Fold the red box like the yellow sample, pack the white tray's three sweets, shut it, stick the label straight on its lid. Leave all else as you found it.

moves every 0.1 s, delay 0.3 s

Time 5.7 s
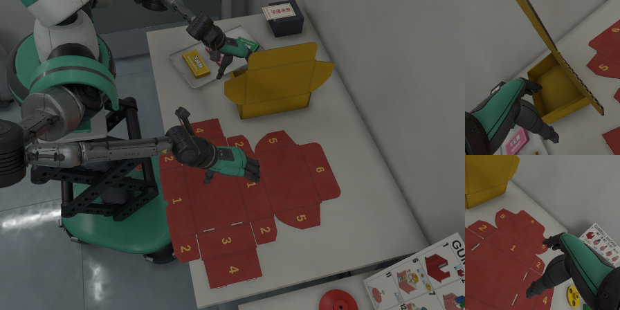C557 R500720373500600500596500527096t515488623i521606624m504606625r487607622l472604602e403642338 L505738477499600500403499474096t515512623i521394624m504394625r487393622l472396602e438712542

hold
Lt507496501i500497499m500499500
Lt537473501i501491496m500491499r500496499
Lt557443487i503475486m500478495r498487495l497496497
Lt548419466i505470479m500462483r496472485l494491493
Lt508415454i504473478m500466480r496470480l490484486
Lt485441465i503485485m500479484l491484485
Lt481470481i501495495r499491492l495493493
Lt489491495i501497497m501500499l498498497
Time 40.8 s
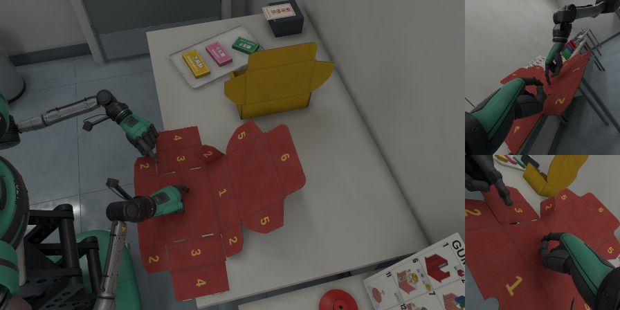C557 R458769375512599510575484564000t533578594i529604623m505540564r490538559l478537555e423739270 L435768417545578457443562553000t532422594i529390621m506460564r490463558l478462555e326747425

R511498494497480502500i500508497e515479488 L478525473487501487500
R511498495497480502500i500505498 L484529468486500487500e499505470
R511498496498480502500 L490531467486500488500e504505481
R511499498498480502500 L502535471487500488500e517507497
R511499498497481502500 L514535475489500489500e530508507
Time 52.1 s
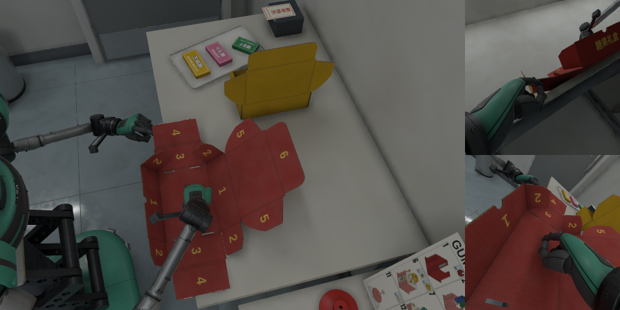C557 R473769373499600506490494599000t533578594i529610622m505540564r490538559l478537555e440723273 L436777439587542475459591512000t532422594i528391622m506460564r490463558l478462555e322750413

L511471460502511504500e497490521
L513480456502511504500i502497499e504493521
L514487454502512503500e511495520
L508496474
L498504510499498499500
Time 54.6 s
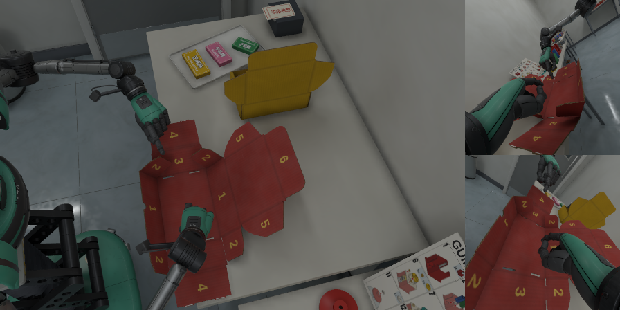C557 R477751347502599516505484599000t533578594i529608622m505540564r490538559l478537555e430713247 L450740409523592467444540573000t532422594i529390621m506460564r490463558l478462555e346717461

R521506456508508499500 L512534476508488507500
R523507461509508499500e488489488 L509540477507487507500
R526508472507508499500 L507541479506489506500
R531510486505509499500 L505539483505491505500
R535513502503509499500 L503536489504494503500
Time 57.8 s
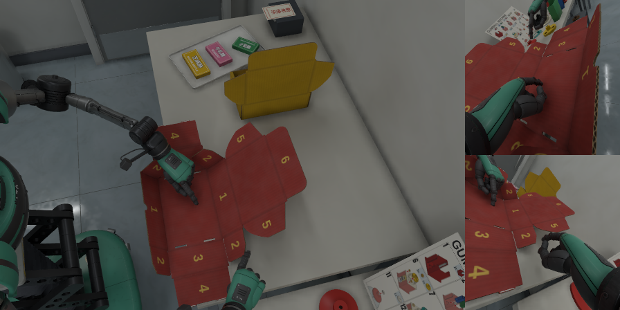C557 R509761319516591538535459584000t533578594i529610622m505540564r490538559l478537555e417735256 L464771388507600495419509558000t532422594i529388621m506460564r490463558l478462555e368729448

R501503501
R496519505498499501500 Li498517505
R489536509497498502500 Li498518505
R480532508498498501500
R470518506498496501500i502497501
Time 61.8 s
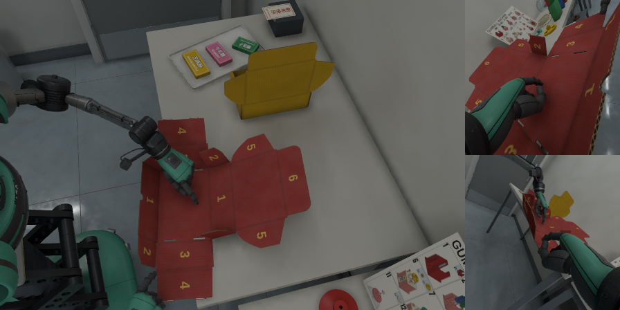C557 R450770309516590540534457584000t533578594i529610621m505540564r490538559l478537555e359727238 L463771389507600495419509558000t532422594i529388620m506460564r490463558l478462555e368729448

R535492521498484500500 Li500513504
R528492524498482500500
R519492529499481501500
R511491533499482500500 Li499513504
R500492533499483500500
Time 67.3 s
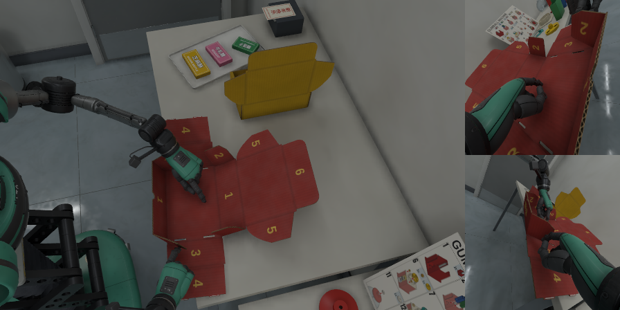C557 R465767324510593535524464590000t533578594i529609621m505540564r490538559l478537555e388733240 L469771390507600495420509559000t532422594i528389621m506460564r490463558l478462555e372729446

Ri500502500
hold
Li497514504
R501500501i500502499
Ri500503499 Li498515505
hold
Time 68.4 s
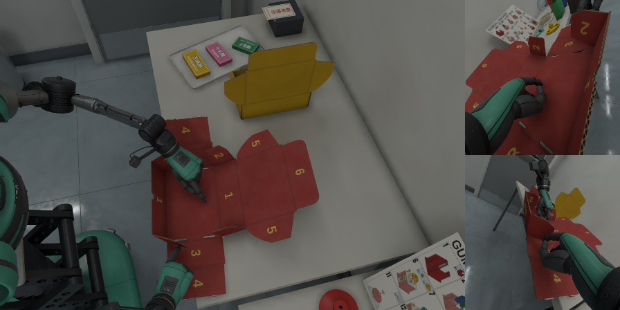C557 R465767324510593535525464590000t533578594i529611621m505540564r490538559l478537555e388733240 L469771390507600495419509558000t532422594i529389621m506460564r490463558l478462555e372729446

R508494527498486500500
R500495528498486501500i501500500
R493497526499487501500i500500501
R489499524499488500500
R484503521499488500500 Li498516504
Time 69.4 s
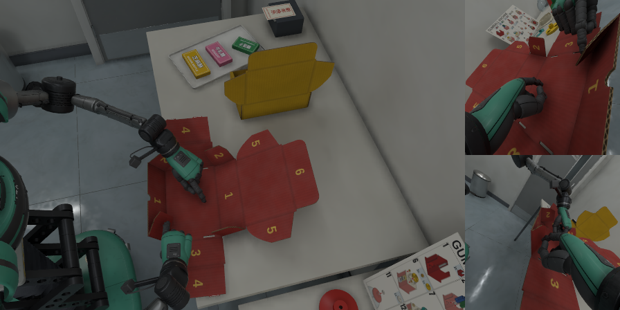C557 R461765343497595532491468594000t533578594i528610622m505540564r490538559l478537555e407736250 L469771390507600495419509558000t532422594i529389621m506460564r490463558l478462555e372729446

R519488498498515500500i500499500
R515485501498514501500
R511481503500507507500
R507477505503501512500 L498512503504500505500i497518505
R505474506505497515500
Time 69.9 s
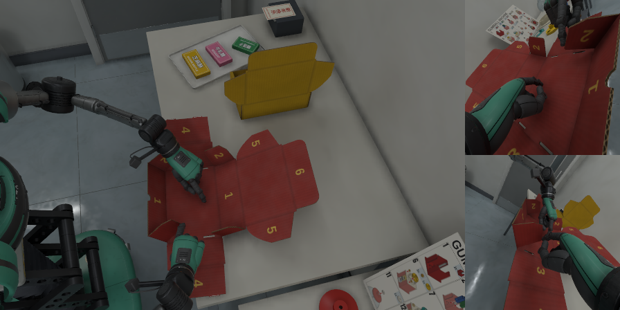C557 R471760339503595532511468594000t533578594i529611621m505540564r490538559l478537555e407735248 L470771390507600495419509558000t532422594i529390621m506460564r490463558l478462555e373729446

R503475506505496514500
R502484504503497509500
R501494502
R501500501
Li497518505
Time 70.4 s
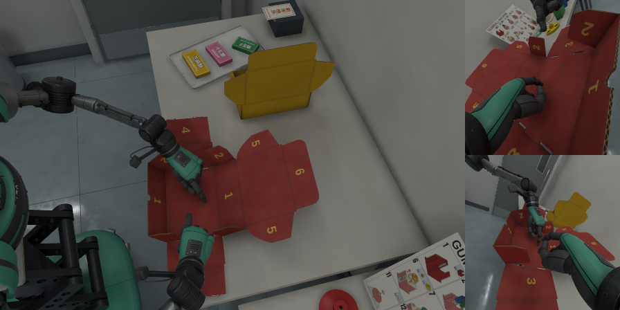C557 R474748341486592536520467592000t533578594i529610621m505540564r490538559l478537555e415733251 L470771390507600495419509558000t532422594i529390621m506460564r490463558l478462555e373729446

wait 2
Rt501501500i500502499m500500501
Rt509506497i499510495m500496514r500499505l500500501
Rt518512494i499520489m499519551r499504535l500498514
Rt520518488i498523485m499574558r495544561l493519543 Li497519505
Rt514520481i498521483m499609523r493601535l484565542
Rt505514485i499513488r494595504l479583512
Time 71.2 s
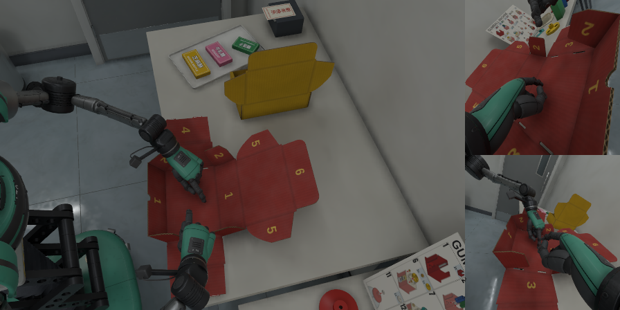C557 R473747341483591537520466592000t536580594i529613619m505538568r490537560l478537555e416733252 L470771390507600494419509558000t532422594i529390621m506460564r490463558l478462555e373729446

Rt499508491i500507492m500538481l487558490
Rm500511491r499515489l499522487
Rt499500501m500508492r499507494l502508493
R503501503500502504500t499500501m500507493r500505495l501506495
R505501506499506511500m500504496r500505495l500504496
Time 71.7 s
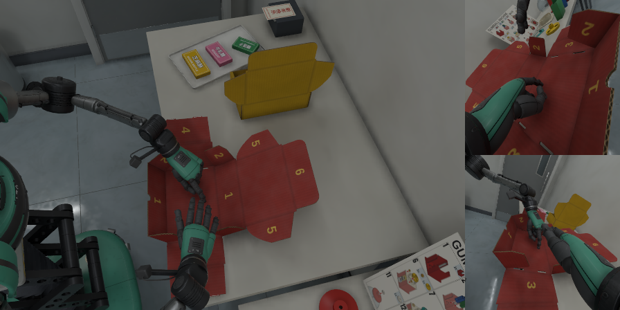C557 R473747341483591537520466592025t557603574i527642599m504645610r483636606l458614593e416733252 L470771390507600494419509558000t532422594i529390621m506460564r490463558l478462555e373729446

R508501509498508516500r500503497
R509500510497509517500
R510499510497509517500
R511499511497509517500t501500500
R513500512497509517500
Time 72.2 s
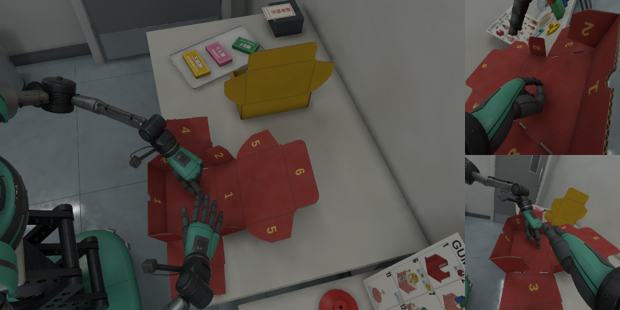C557 R475747343473589538531471591030t556604575i527643597m504653602r482645597l460622586e419733254 L470771390507600494419509558000t532422594i529390621m506460564r490463558l478462555e373729446

R516500513497509517500t499500500
R517502513498509517500t497501500
R517505511498509517500
R513512507498507513500t499501500 Li497519505
R507518504t501500500
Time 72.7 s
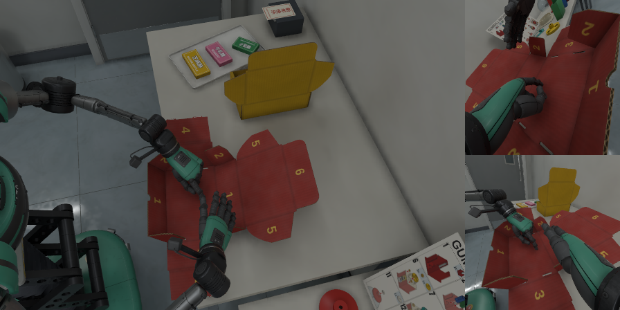C557 R480746349453579539551488585030t557603575i527643597m504653602r482645597l460622585e426732262 L470771390507600495419509558000t532422594i529390621m506460564r490463558l478462555e373729446

R498520500501500500500
R488516498503498496500t501500500
R482511497505496491500t502499500
R479510496507494487500t499500500
R478512496508493486500
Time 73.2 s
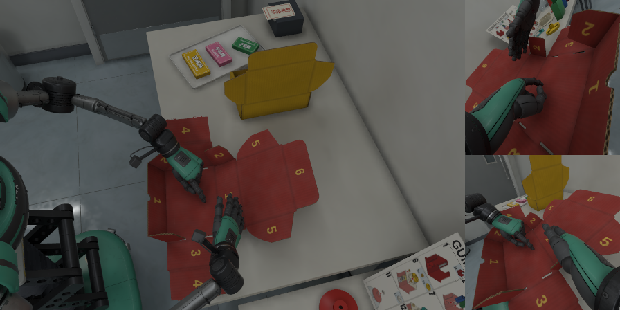C557 R484752352443570543560500580029t555604575i527643597m504653602r482645597l460622585e428733267 L470771390507600494419509558000t532422594i529390621m506460564r490463558l478462555e373729446

R478514496508493486500t499500500l499498502
R479517497507493486500l498498503
R481521497507492486500t501500500
R482523497506491486500l497496504
R482525497506491487500l497494506
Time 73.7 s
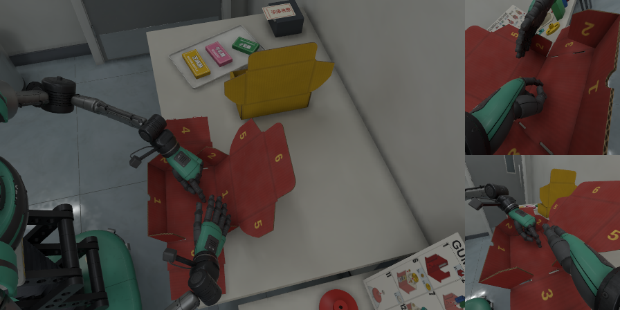C557 R474756350457577547549476584029t555604575i527643597m504653602r482645597l462625583e417738260 L470771390507600494419509558000t532422594i529390621m506460564r490463558l478462555e373729446

R487521498504493491500l496495506
R494513499t501500500
R500507500500499502500l497496505
Rt499500500l496496504
Rl497495505
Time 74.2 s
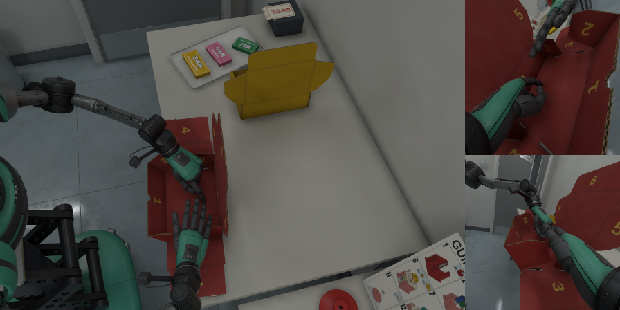C557 R466764349474581552527454585030t556604575i527643597m504653602r482645597l461624583e406742258 L469771390507600495419509558000t532422594i528390621m506460564r490463558l478462555e373729446

Rl496495504 L497502503
R502507500498500504500 L497484503504501505500i498520505
L495471503503506504500
R501507500498501505500 L492467502502512502500i500504501
R501507500l495497501 L488472502501517501500i502486497
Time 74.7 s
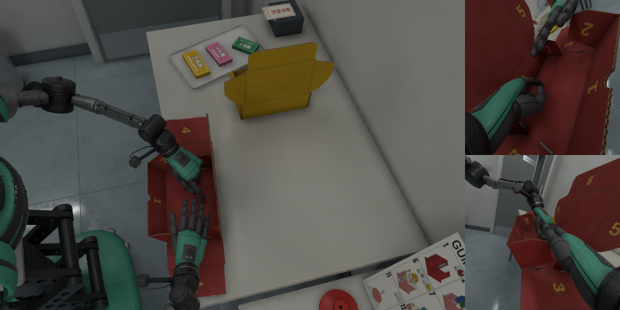C557 R466764349476581553525453584030t555604574i527643597m504653602r482645597l461623586e405743258 L469770390506600495419508558000t532422594i528391622m506460564r490463558l478462555e373728446

R502507500498501505500l495497501 L488476502501518501500i502483496
Rl495497500 L487477501500519501500i502487496
Rl494498499 L484478499500519501500
Rl495499499 L481482498500517501500i500498499
Rt499501500l497500498 L477487496500515500500
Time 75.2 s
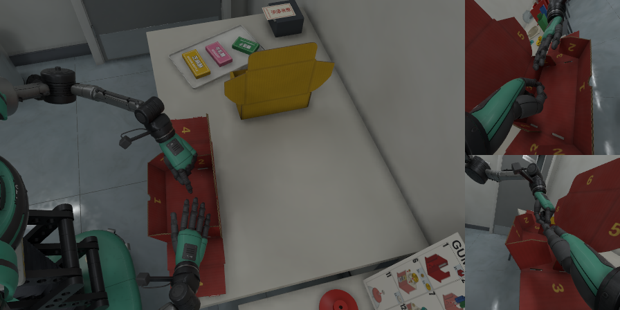C557 R466764349476582552526453585030t555604574i527643597m504653602r482645597l461622587e405742258 L464756391503600498433504574000t532422594i528396624m506460564r490463558l478462555e375722450

Rl498501498 L471493494499512500500
Rt500501500l498501498 L465499492498510500500e480497511
R500503500l499498503 L462505490498508500500
Rt498501500l500496505 L462509490498507500500
Rt495502500l500496506 L470519492499505501500
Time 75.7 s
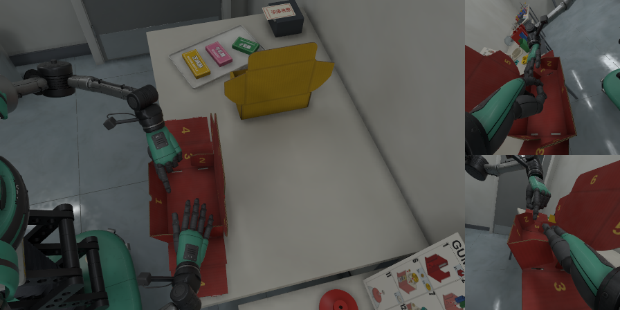C557 R467765349475582552527454585029t555604574i527643597m504653602r482645597l458623582e406742258 L452747390503600496458504590000t532422594i529391622m506460564r490463558l478462555e372719453

Rt499500500 L486531497499503501500
Rt498500500l500497504 L505530500
Rt503499500l500497504 L522514503
Rl500498502 L530500504
Rl499498503 L531495504
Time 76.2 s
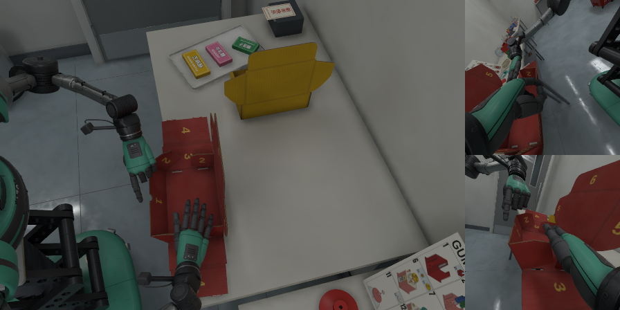C557 R467764349475582552527454585028t553605574i527643597m504653602r482645597l459623584e406742258 L436755386503600494468507594000t532422594i529391622m506460564r490463558l478462555e360720457

R501507500500500498500 L523496502
R504512500501500491500 L512498501i500499499
R506517500501500487500l499496504 Li499498499
R507518501501500485500l499496505 Li499497499
R506516501501500489500l499496505
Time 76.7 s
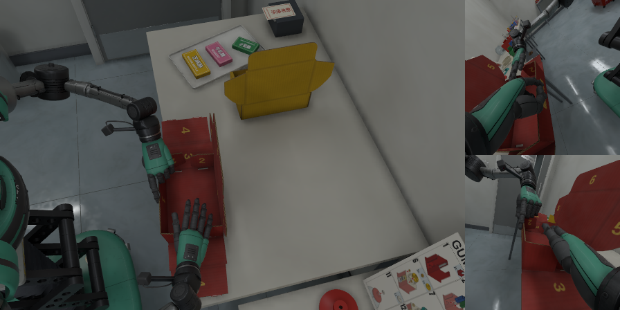C557 R467765349477582552526453585030t556604574i527643597m504653602r482645597l460624584e405743258 L448757387502600493468507595000t532422594i529392622m506460564r490463558l478462555e369722452

R503512500500500495500 Li499497499
R500512500l498496504 Li499500500
Rt501498502l498496504 Li500501500
hold
Rt503497503l498498502
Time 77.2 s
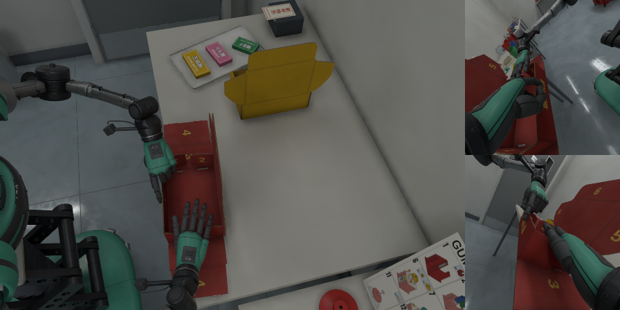C557 R471768349497583555515446583028t555605573i527643597m504653602r482645597l461622586e402744259 L449757387502600493468507594000t532422594i529389621m506460564r490463558l478462555e370722452

Rt503497503 L501501500
Rt503497503l498498501
Rt503497503l498498501
Rt506496503l498499500 L502501500
hold
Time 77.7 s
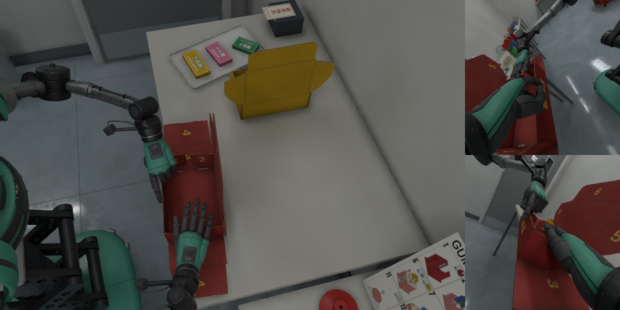C557 R471768349497583555515446583028t553605574i527643597m504653602r482645597l460622587e402744259 L449757387502600493468507594000t532422594i528390621m506460564r490463558l478462555e370722452

Rt506497503
Rl500498502
hold
Rt504497502
L499500502499499500500
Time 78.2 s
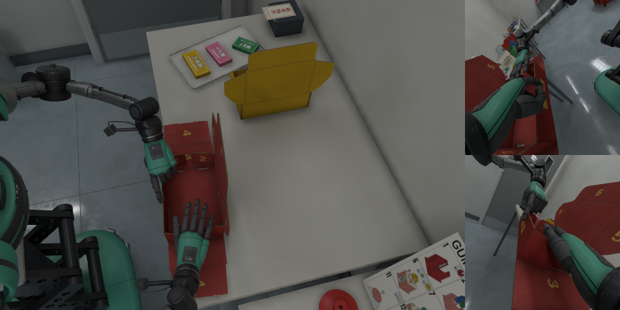C557 R471768349496584555516446583030t555604575i527643597m504653602r482645597l459622586e402744259 L449757387502600493468507594000t532422594i528390621m506460564r490463558l478462555e370723452

L487498515496495498500
L475498530492491496500
R497511501499499500500 L473502537489489493500
L478508536487489492500
Rl499499502 L483511533487490492500
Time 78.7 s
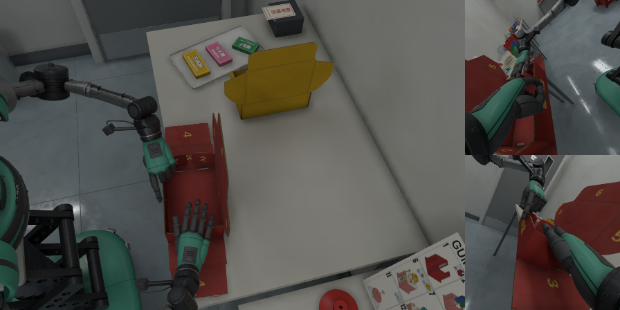C557 R471768349496584555516446583030t556604575i527643597m504653602r482645597l460621586e402744259 L447757389503600491465510593000t532422594i528390621m506460564r490463558l478462555e366722454

L485511531487490491500
Rt504498501 L486512530487489491500
Rl499499501 L486512530487489491500
L488512528487489492500
Rt504497502 L490512526488489492500
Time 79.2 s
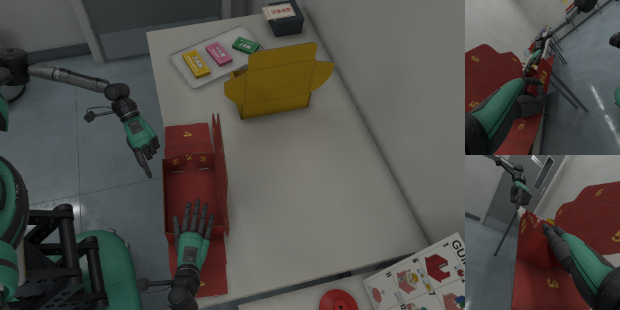C557 R471768349495584555515446583030t556604575i527643597m504653602r482645597l460623585e402744259 L436760407521593471451535580000t532422594i528390621m506460564r490463558l478462555e337714462

L493512524488489491500
Rt503497502l499498502 L494513523489488490500
L495515522491487489500e478537464
L497516521493487489500e483542456
Rt503498502l499498503 L499518519494486489500e490539457
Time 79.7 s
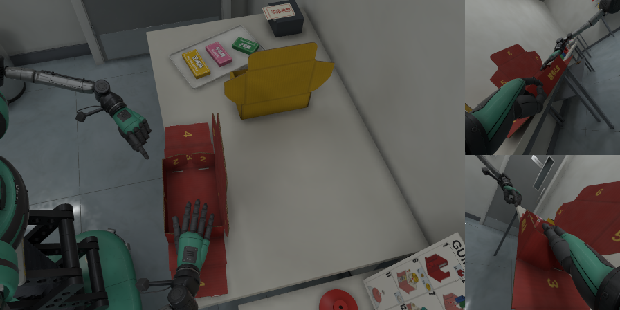C557 R471768349495584555515446583030t556604574i527643597m504653602r482645597l460623584e402744259 L431765421543580458445560558000t532422594i528390621m506460564r490463558l478462555e320716457

L501519518494486488500e497533460
L502519518494486488500e504533458
Rt504497502l499499502 L504517517494486488500e510531458
L505518515494486489500e515528460
Rl499497503 L507517515494487489500e521525461
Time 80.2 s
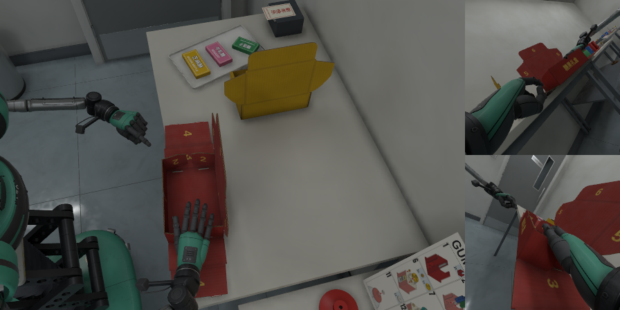C557 R471768349495584555515446583029t555604574i527643597m504653602r482645597l460624584e403744259 L430773432568563461448578535000t532422594i528390621m506460564r490463558l478462555e313735436

L509516515494487490500e526521468
Rl498497504 L514514513495489491500e530517474
Rl498498502 L527509509498493495500e535513486
L537502505500498499500
Rl498499500 L530485502501507502500
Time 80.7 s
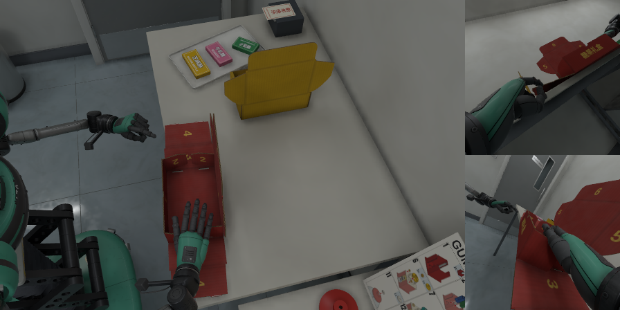C557 R471768349496584555514446583030t556603575i527643597m504653602r482645597l461623585e402744259 L434782441588541476461591511000t532422594i528390621m506460564r490463558l478462555e325751413

Rl498498501 L516470499501513505500
Rl498497502 L511462495502514507500
L518461491503514508500e498487535
L523466489504514508500
Rt501499502l500500501 L527469487504515507500i501500500
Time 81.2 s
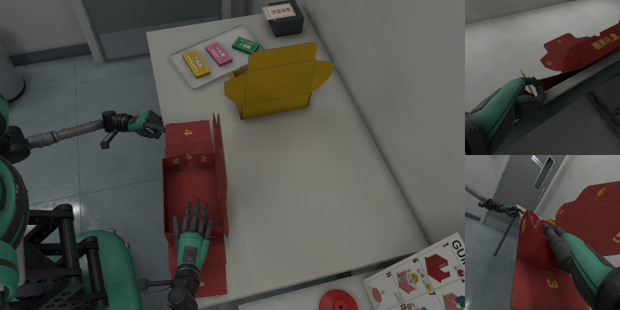C557 R471768349495584555515446583030t556604574i527643597m504653602r482645597l460623585e402744259 L445778442587540471462592513000t532422594i529391621m506460564r490463557l478462554e333751418

L530471486504516507500
Rt498499503l502499502 L529475487503516506500i501499500
Rt498499503 L520485492502510504500
Rt496500503l503497504 L508495498
Rt495500503l503497504 Li501496499
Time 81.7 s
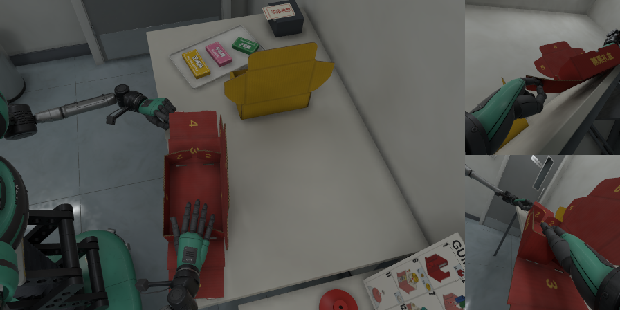C557 R471768349496583555515446583031t561602573i527643597m504653602r482645597l458623584e402744259 L457760435571553453457585530000t532422594i528393622m506460564r490463558l478462555e340744435

Rt494501503l504497504 Li501495498
Rt493501503 Li501494498
L502501499
Rl503497504 L502502495500502500500i501494498
Rt494501503 L501502491500503501500
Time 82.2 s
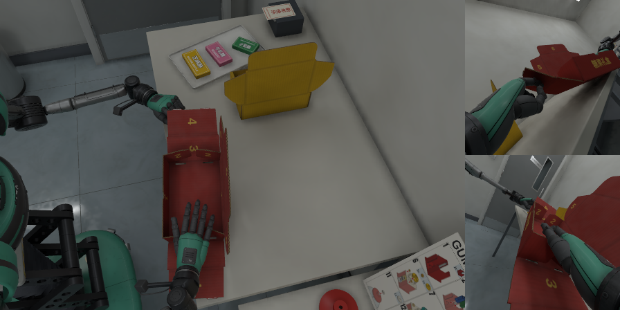C557 R471768349496583556516445582031t559603574i527643597m504653602r482645597l459623585e402744259 L461756433564556448457583535000t532422594i529393622m506460564r490463558l478462555e346742439

L501503488501503501500
Rl502498503 L502503487501503501500i503496498
Rt494501502 L502503487501504501500i504495498
L502503488501504501500i503497498
Rt502499501l499498502 L501502493i502498499
